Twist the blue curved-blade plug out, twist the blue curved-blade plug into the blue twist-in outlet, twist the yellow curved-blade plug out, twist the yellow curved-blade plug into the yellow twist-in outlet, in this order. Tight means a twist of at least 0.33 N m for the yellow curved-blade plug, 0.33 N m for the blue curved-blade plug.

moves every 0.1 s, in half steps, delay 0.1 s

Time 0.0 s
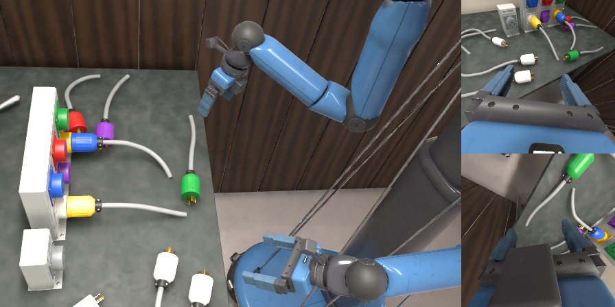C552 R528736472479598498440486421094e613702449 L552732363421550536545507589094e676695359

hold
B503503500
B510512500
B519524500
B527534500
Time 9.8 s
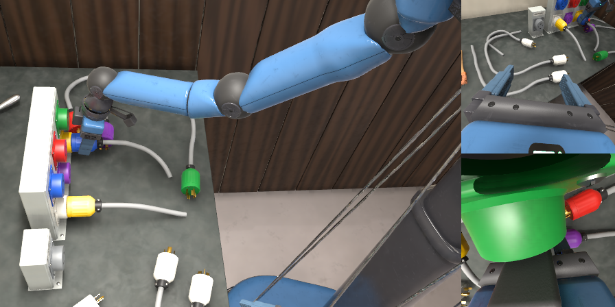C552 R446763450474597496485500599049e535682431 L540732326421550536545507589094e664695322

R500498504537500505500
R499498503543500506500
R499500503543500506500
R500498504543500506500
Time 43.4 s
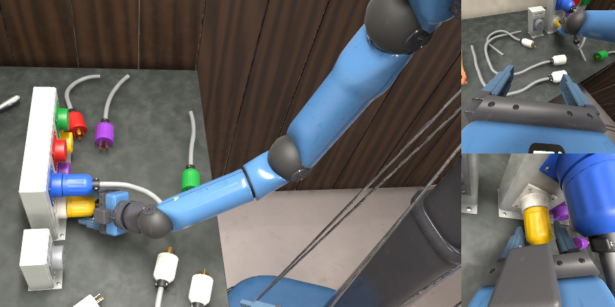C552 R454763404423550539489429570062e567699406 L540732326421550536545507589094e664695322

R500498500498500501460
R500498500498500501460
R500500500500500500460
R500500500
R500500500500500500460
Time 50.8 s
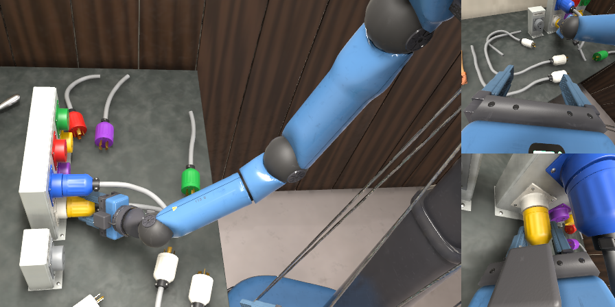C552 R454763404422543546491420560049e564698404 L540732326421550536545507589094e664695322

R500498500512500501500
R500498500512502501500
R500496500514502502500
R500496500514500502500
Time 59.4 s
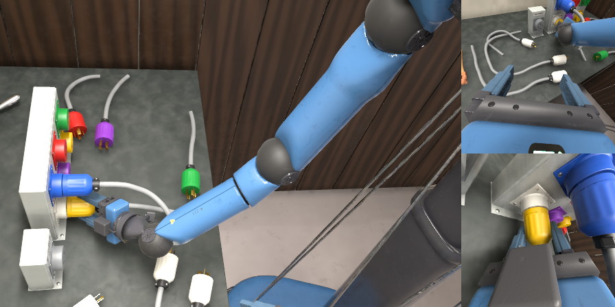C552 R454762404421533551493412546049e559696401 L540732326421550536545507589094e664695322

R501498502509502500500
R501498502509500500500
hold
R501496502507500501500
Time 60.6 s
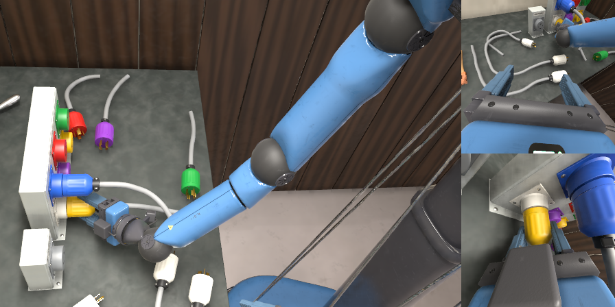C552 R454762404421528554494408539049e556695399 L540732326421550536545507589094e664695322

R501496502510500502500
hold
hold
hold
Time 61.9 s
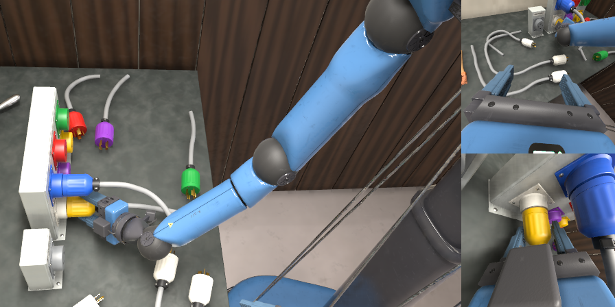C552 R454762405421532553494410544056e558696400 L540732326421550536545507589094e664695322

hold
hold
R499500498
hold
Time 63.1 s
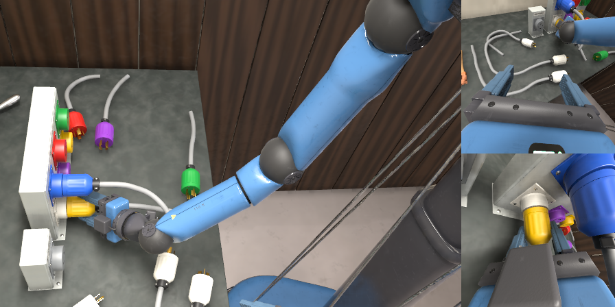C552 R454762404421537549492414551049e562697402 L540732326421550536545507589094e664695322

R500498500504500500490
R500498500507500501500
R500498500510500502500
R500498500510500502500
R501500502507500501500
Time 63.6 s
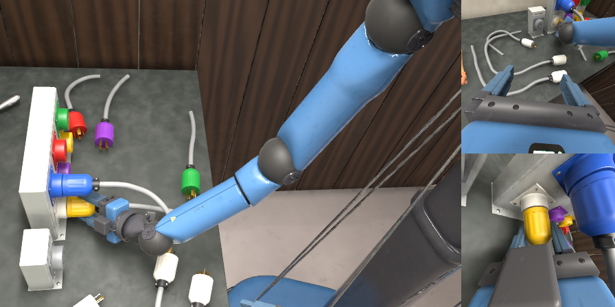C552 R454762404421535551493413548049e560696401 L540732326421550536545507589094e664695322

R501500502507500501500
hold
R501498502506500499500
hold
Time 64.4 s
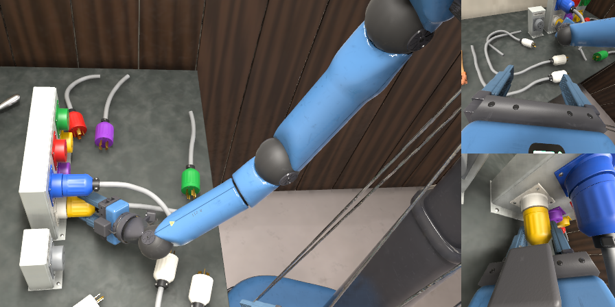C552 R454762404421532552494411544049e558696400 L540732326421550536545507589094e664695322

R500500500504500500500
R500500500504500500500
R500500500504500500500
R500500500504500500500
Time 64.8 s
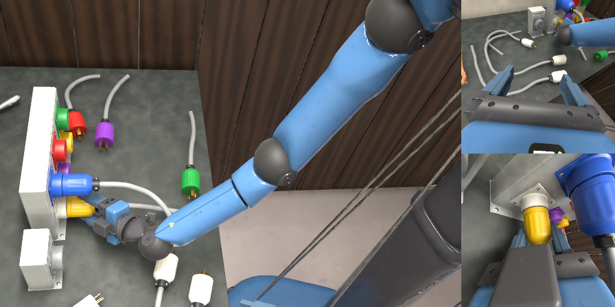C552 R454762404421530553494410543049e558695400 L540732326421550536545507589094e664695322

R500500500504500500500
R500500500506500499500
R500500500506500499500
R500498500506500499500
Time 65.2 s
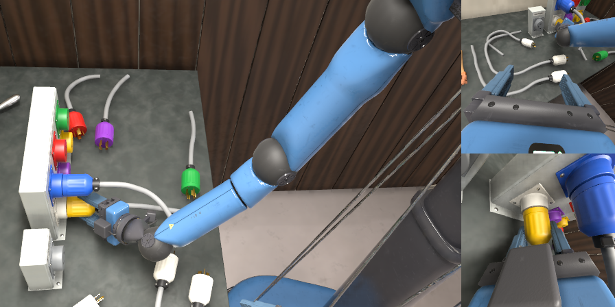C552 R454762404421529554494409541049e557695399 L540732326421550536545507589094e664695322

R500498500507500501500
R500498500507500501500
R500498500507500501500
hold
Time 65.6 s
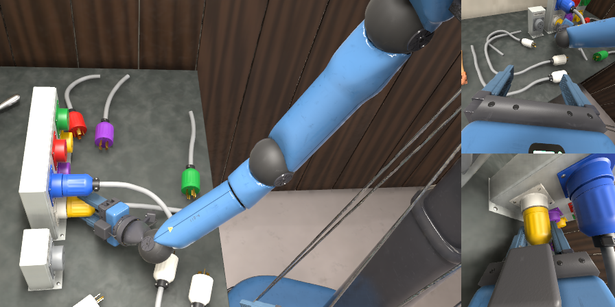C552 R454762404421527555495407538049e555694398 L540732326421550536545507589094e664695322

R500498500506500499500
hold
hold
R512500503499500498500
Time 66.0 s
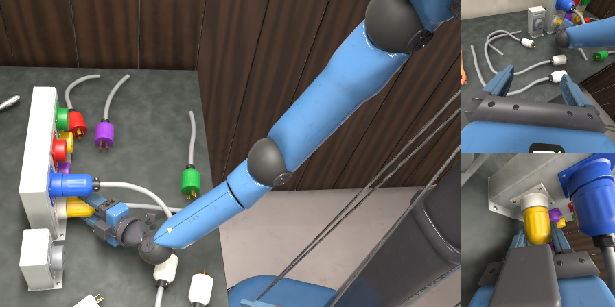C552 R454762404421526555495407536049e554693398 L540732326421550536545507589094e664695322

R524500504493498499500
R536500505
R545498507
R548498508
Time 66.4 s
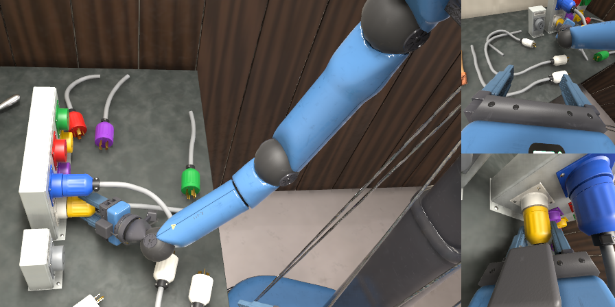C552 R455762404420528553494408539049e560697401 L539732326422550536545507589094e664695322

R538498502500502500500
R519504480498504505500
R508508456496506511500
R495488434495506509500
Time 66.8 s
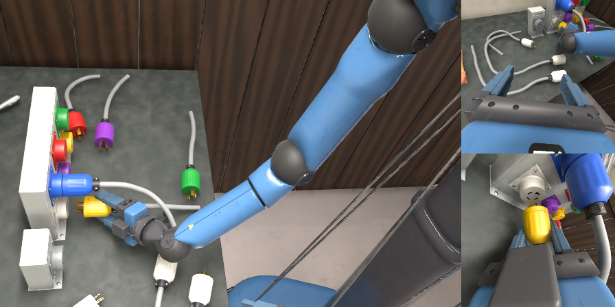C552 R464762404420527554496408540049e566699402 L541732326421550536545507589094e664695322

R489460424495506504500
R495430432498510501500
R504410452499510498500
R508402483499504494500
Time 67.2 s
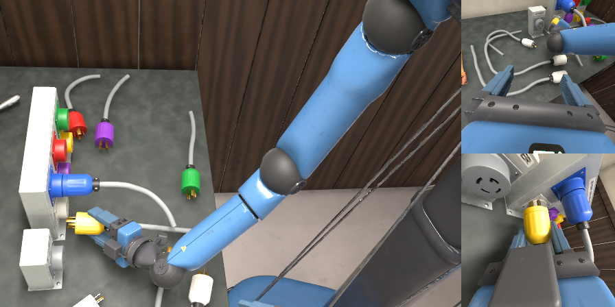C552 R462755389422525558502409542049e562696395 L539732326422550536545507589094e664695322

R502400510499498494500
R496404533500492496500
R492412550501490497500
R495428569500490496500
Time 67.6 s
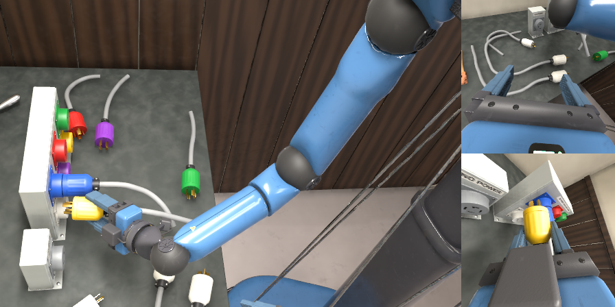C552 R463734389423530557497410543049e572700402 L540732326421550536545507589094e664695322

R495448584500490496500
R497476592502492495500
R497504597501492493500
R494530596501492493500
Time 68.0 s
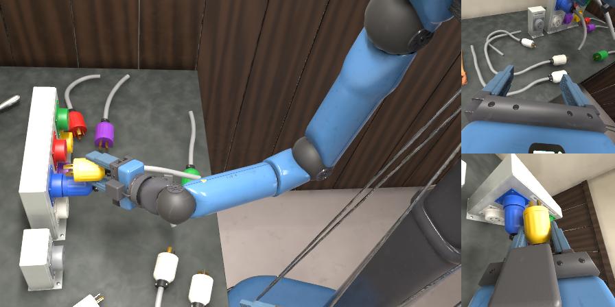C552 R462723407421533551490410543049e581702411 L540732326421550536546507589094e664695322

R492546592500494496500
R492554586501496497500
R491560584
R491566579504500500500
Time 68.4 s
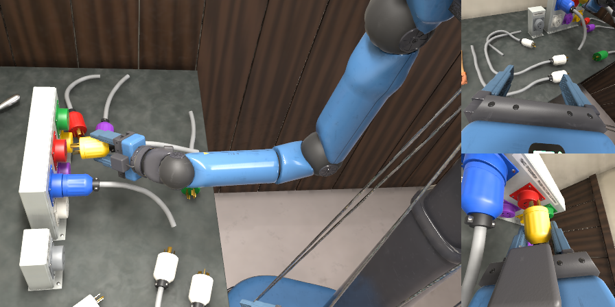C552 R460731427419536547485410542049e586703414 L540732326421550536545507589094e664695322

R489570576505504502500
R487574572506506504500
R487576566507506506500
R488570550503506507500
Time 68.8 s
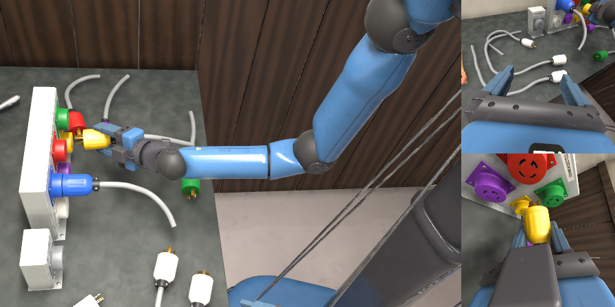C552 R457746445420533550487409539049e580702415 L540732326421550536545507589094e664695322

R487560535499506507500
R491546519498504505500
R495532509497502504500
R496516502
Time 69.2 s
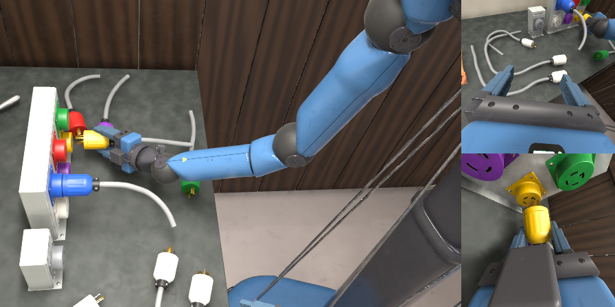C552 R455760453420528553493408538049e569700417 L540732326421550536545507589094e664695322

R493504499498502501500
hold
R497498499
hold
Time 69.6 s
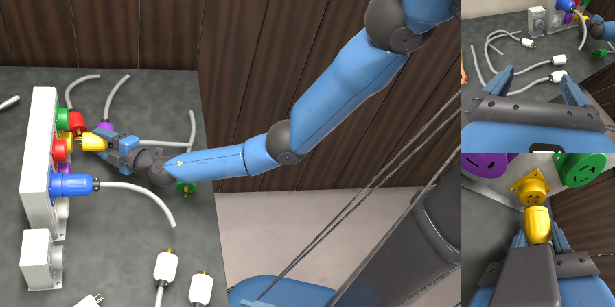C552 R454762454421528554494408539049e566699417 L540732326421550536545507589094e664695322

R498498501
hold
hold
hold
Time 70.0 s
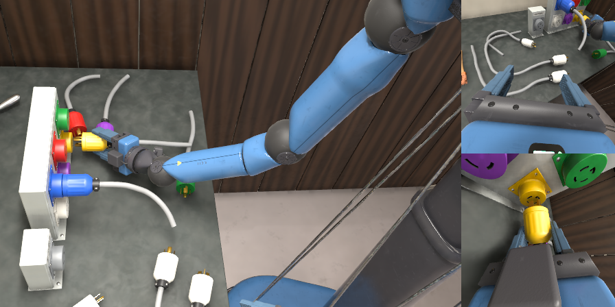C552 R453762454421528554494408539049e565699417 L540732326421550536545507589094e664695322

hold
R499500498500498500500
R498500496500496500500
R495498498
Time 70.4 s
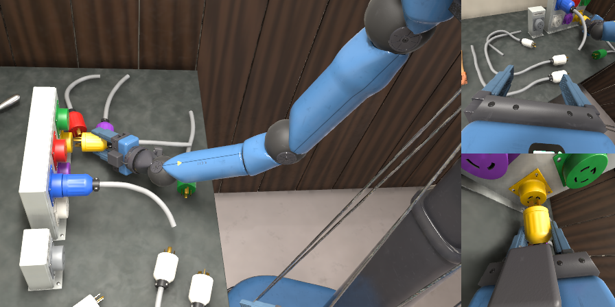C552 R453762453420528553494408539049e565699417 L540732326421550536545507589094e664695322

R490498498
R485498496
R485500496
R490498498
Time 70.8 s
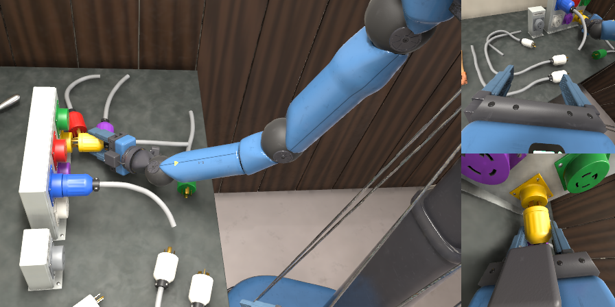C552 R451762453420528553494408539049e563698417 L540732326421550536545507589094e664695322

hold
hold
hold
hold
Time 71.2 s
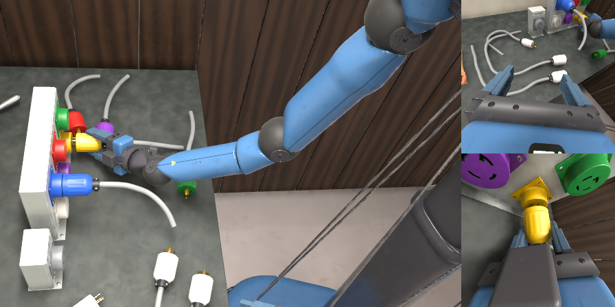C552 R450762453420528553494408539049e561698417 L540732326421550536545507589094e664695322

R486498498
R469498495503500501500
R466498494
R463498493
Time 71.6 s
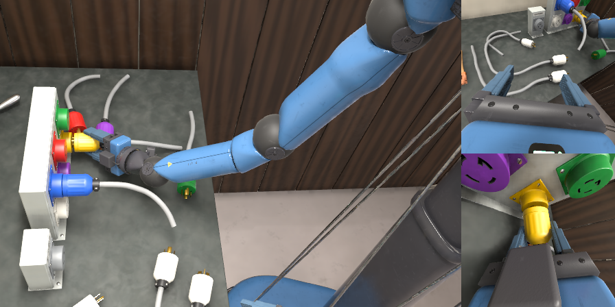C552 R448762453420527554495408539049e558697417 L540732326421550536546507589094e664695322

R464498495
hold
hold
hold
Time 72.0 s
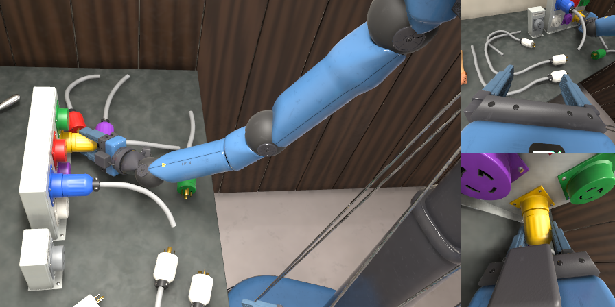C552 R446762452420527554494408538049e553694417 L540732326421550536545507589094e664695322

R490498498
R495498498497498499500
R499498498495498498500
R501498497491498500500
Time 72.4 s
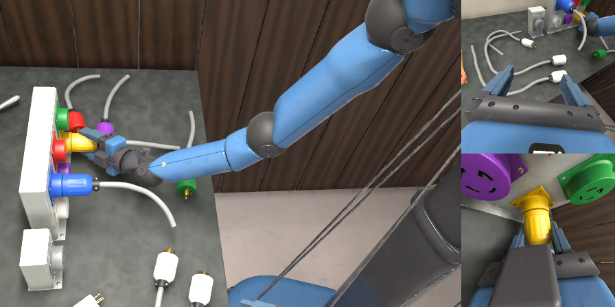C552 R445762452420528553494408539049e554695417 L540732326421550536545507589094e664695322

R501498497490498498500
R501498497490498498500
R501498497493498499500
R501498497493500499500
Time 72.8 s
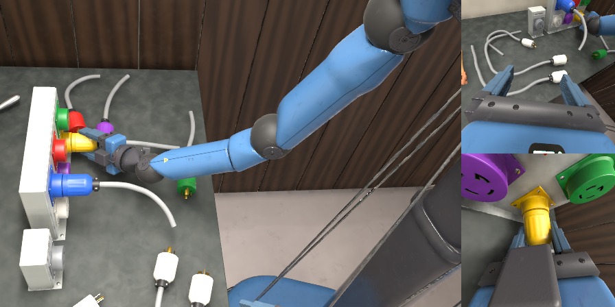C552 R445762452420531551493410544049e557696417 L540732326421550536545507589094e664695322

hold
R502498499495500498500
hold
R502498499495500498500
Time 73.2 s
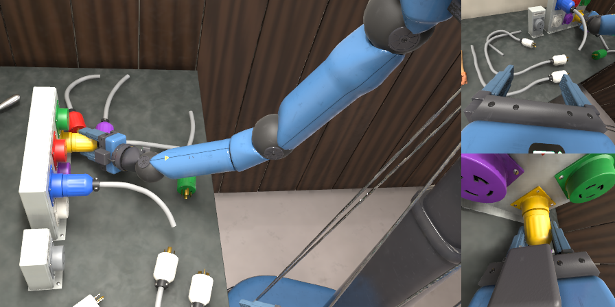C552 R445762452420532550493411546049e558697417 L540732326422550536545507589094e664695322

hold
R502498499495500498500
R502498499493500499500
hold
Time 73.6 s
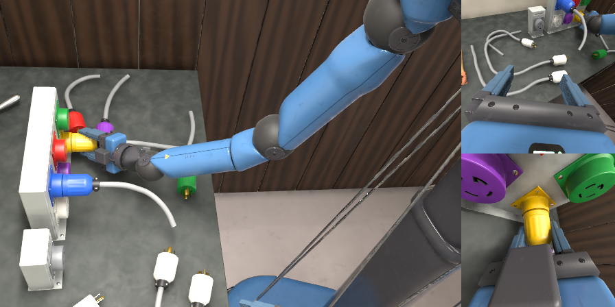C552 R445762452420534549492412547049e558697417 L540732326422550536545507589094e664695322

R502498499495500498500
R502498499495500498500
R502498499493500499500
hold
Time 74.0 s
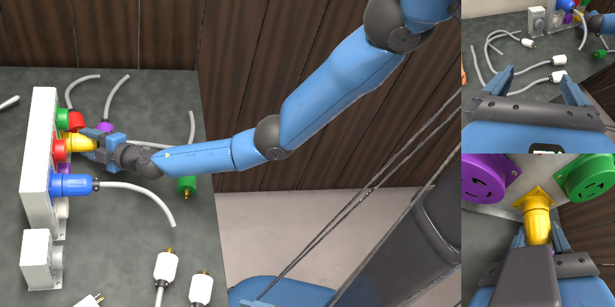C552 R445762452420535549492413549049e559697418 L540732326422550536545507589094e664695322

R503498501495502498500
R503500501495502498500
R502500499492500497500
R502498499492500497500
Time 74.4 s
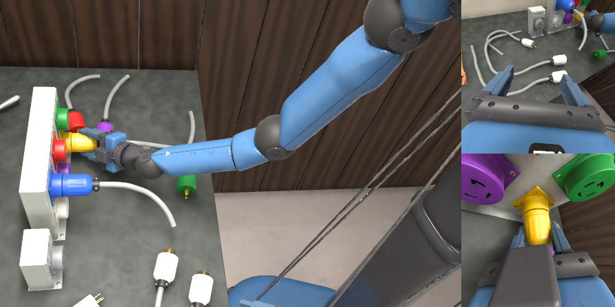C552 R445762452420536548492414551049e559697418 L540732326422550536545507589094e664695322

hold
hold
hold
R503498501495500498500
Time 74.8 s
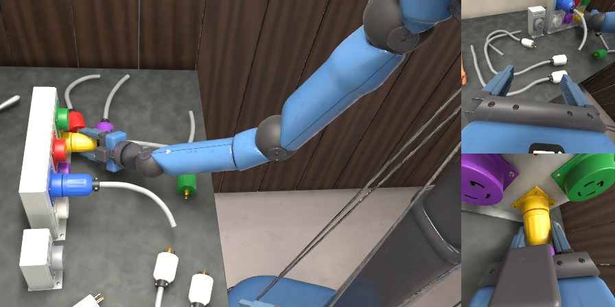C552 R445762452420537547492415552049e560698418 L540732326422550536545507589094e664695322

hold
R502500499495500498500
hold
R502498499495502498500
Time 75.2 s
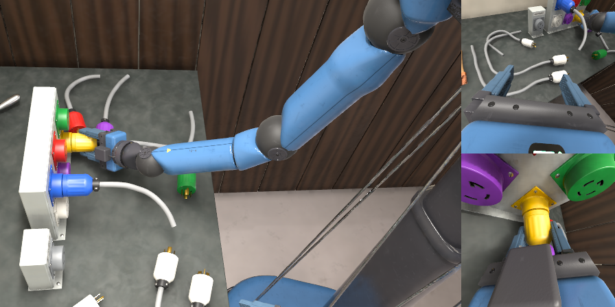C552 R445762452420538547492416554049e560698418 L540732326422550536545507589094e664695322

R503500501493502499500
R502500499493500499500
R502498499495500498500
R502498499495500498500
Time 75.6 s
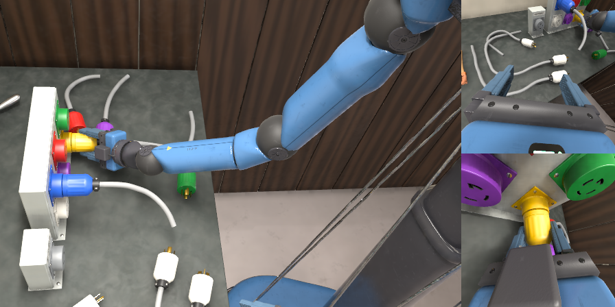C552 R445762452420540546491418556049e560698418 L540732326421550536545507589094e664695322

hold
hold
R502498499495500498500
R502498499493500499500
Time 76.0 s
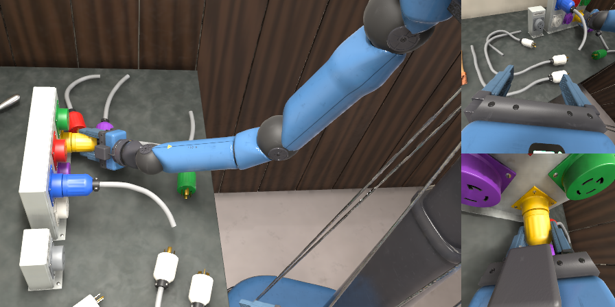C552 R445762452420541545491419558049e561698418 L540732326422550536545507589094e664695322

R502498499493500499500
R502498499493500499500
R502498499493500499500
R502498499492500497500
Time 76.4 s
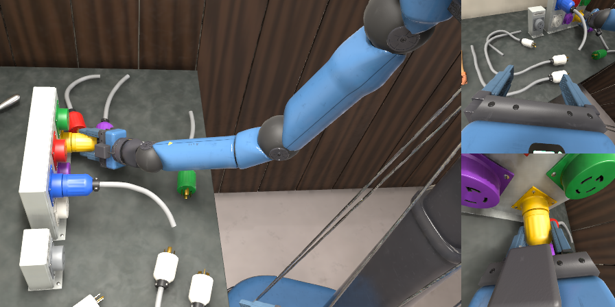C552 R445763452421543543491421561049e561698418 L540732326422550536545507589094e664695322

R502498499492500497500
R502498499493500499500
R502498499493500499500
R502498499493500499500
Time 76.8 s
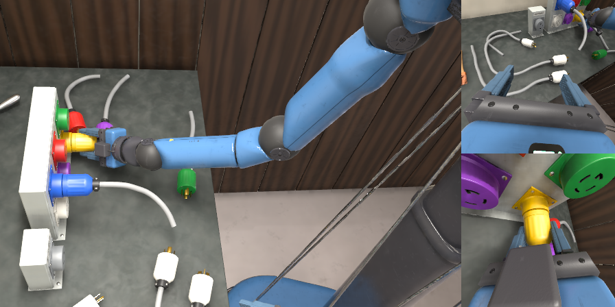C552 R445763452421545542490424564049e562698418 L540732326422550536545507589094e664695322

R502498499493500499500
hold
R502498499495500498500
hold
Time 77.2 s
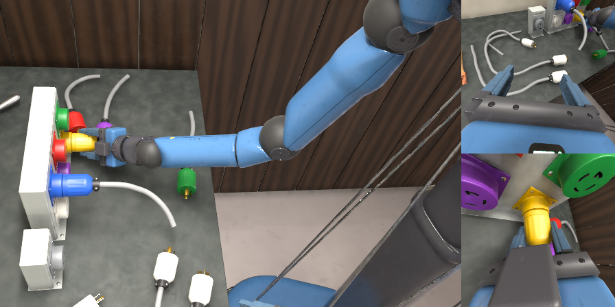C552 R445763452421546540490425566049e563698419 L540732326422550536545507589094e664695322

R502498499495500498500
hold
R502498499495500498500
R502498499495500498500
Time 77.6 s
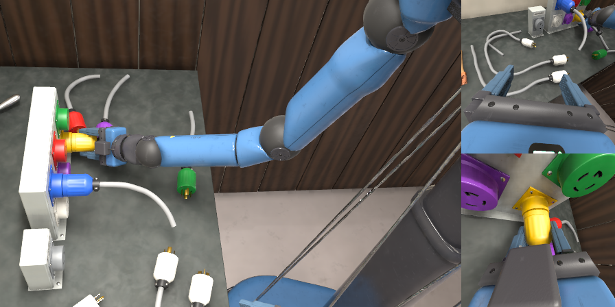C552 R446763452421547540490426567049e563698419 L540732326422550536545507589094e664695322

R502498499495500498500
R502498499495500498500
R502498499495500498500
R502498499495500498500
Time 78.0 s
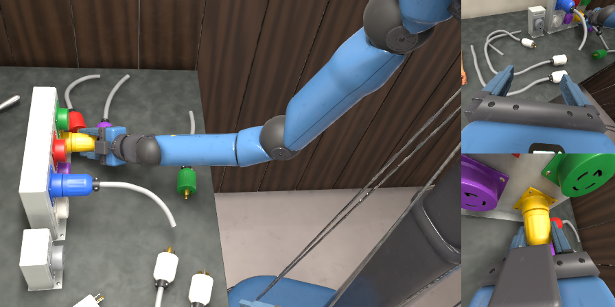C552 R446763452421548539490427568049e563698419 L540732326422550536545507589094e664695322

hold
R502498499495500498500
hold
R502498499495500498500
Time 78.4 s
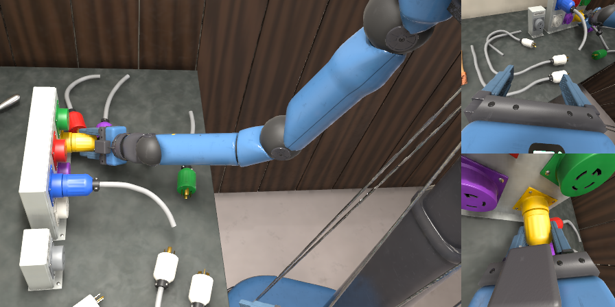C552 R446763452421548538490429569049e563698419 L540732326422550536545507589094e664695322

R502498499495500498500
R502498499494500496500
R502498499491502495500
R502498499490500498500
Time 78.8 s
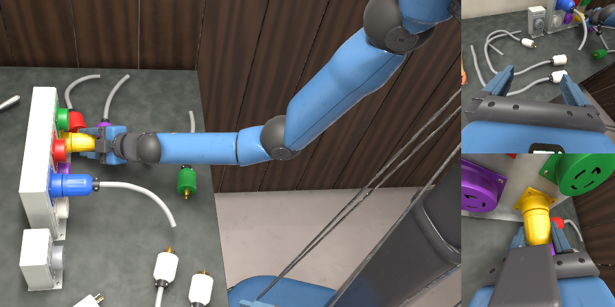C552 R446763452422550537489431571050e563698419 L540732326422550536545507589094e664695322

R502498499490500498500
R502498499490500498500
R502498499490500498500
R502498499490500498500
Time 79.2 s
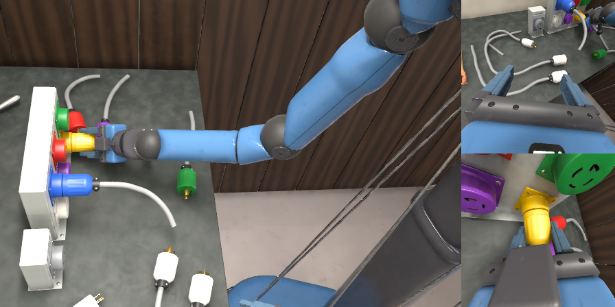C552 R446763451422553534489435575050e563698419 L540732326422550536545507589094e664695322

hold
R502498499496500500500
hold
hold
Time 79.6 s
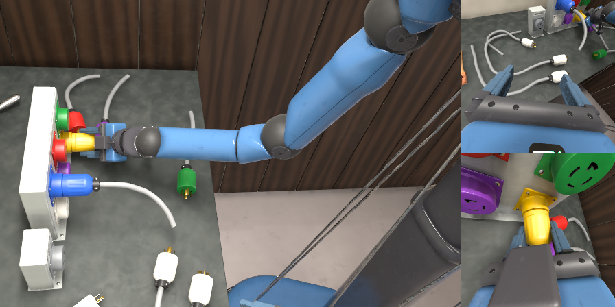C552 R446763451422554533488437577049e563698420 L540732326422550536545507589094e664695322

R502500499486500498500
R502500499476500496500
R502500499474500497500
R503498496477500498500
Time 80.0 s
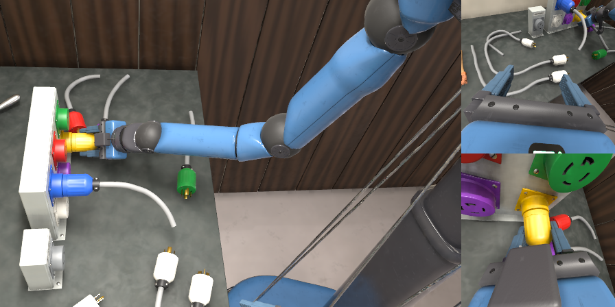C552 R446763451423558527487446583049e563698420 L540732326421550536545507589094e664695322

R502496499483500497500
R502498499490500498500
R502498499493500499500
hold
